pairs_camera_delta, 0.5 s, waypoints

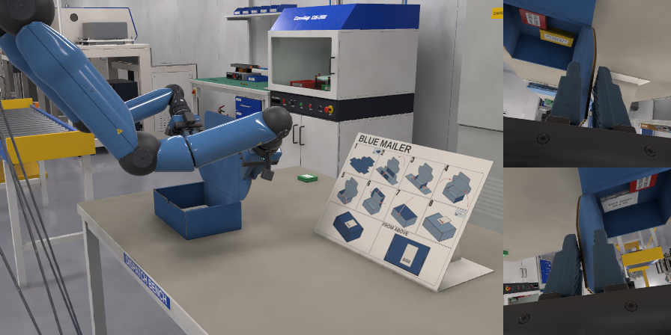R -7 15 1442, -29 54 79, -93 6 -37, 16. L -181 -60 1749, 38 83 -41, 82 -10 56, 17. Base. Camera 1342, -1 -97 -24

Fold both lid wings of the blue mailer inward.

R: position x=-16 y=+0 z=-6 rotation rx=-0.5 ry=+10.7 rz=+2.3 grip=-16 | L: position x=-13 y=+2 z=-11 rotation rx=+0.1 ry=-10.5 rz=-2.2 grip=-16 | base forward=+0 left=+0 turn_left=+0.0
